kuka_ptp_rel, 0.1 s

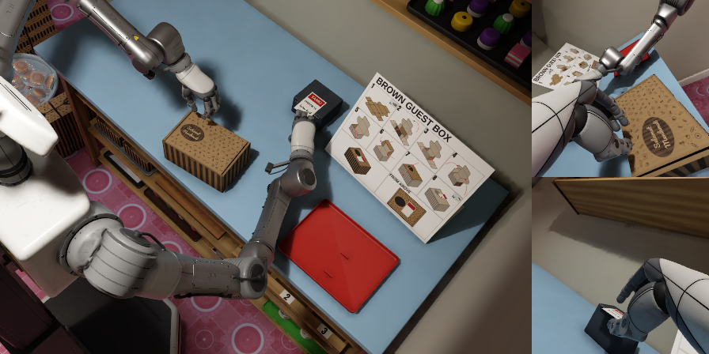R joints 31 23 -33 64 -16 14 56, 799 -119 899, 61 51 -61, 53 30 79, 16, tips 15 28 134, 17 73 136, 7 47 80, -11 44 72. L joints 91 56 -107 116 86 -19 3, 586 78 963, 0 -4 -100, -26 96 -4, 20, tips 15 -32 135, 25 -69 136, 6 -69 136, -11 -69 132. Torso joints 772. Base. Camera -54 -621 2213, 42 29 -86, 67 -74 8

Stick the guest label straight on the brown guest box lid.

R: PTP_REL {A1 1.16, A2 -0.93, A3 -0.08, A4 -2.89, A5 0.55, A6 1.52, A7 -0.76}
R: GRIP(16.1)
L: PTP_REL {A1 0.00, A2 -0.02, A3 0.00, A4 -0.06, A5 0.16, A6 0.01, A7 -0.15}
L: GRIP(20.1)
